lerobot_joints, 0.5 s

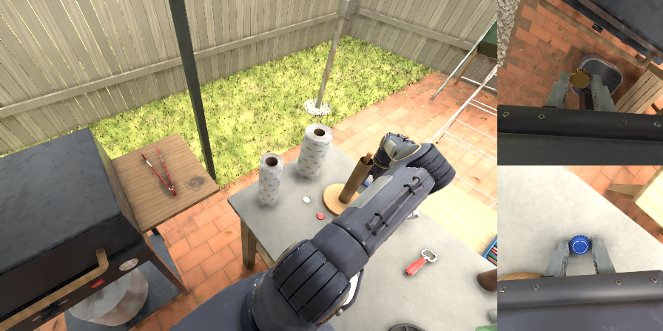R joints 87 58 28 50 -33 59 -11, 204 -767 12, 0 0 -100, -77 -64 0, 32. L joints 9 5 -11 86 -18 82 6, 383 420 375, 0 0 -100, 42 -91 0, 31. Torso joints 593. Base. Head -35 50. Camera 34 -44 783, 53 -37 -77, -57 -82 0
{"right_j1.pos": 86.7, "right_j2.pos": 57.8, "right_j3.pos": 27.8, "right_j4.pos": 49.6, "right_j5.pos": -33.5, "right_j6.pos": 59.0, "right_j7.pos": -11.3, "right_grip.pos": 29, "left_j1.pos": 9.2, "left_j2.pos": 4.9, "left_j3.pos": -10.7, "left_j4.pos": 86.0, "left_j5.pos": -18.1, "left_j6.pos": 82.4, "left_j7.pos": 6.4, "left_grip.pos": 29, "t1.pos": 593.4, "forward.pos": 0.0, "left.pos": 0.0, "turn_left.pos": 0.0, "pan.pos": -35.0, "tilt.pos": 50.0}

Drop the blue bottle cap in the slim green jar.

{"right_j1.pos": 87.3, "right_j2.pos": 54.0, "right_j3.pos": 28.7, "right_j4.pos": 51.6, "right_j5.pos": -32.9, "right_j6.pos": 61.0, "right_j7.pos": -11.1, "right_grip.pos": 27, "left_j1.pos": 6.0, "left_j2.pos": 5.1, "left_j3.pos": -8.1, "left_j4.pos": 88.2, "left_j5.pos": -18.9, "left_j6.pos": 82.1, "left_j7.pos": 7.8, "left_grip.pos": 26, "t1.pos": 594.1, "forward.pos": 0.0, "left.pos": 0.0, "turn_left.pos": 0.0, "pan.pos": -34.9, "tilt.pos": 49.9}
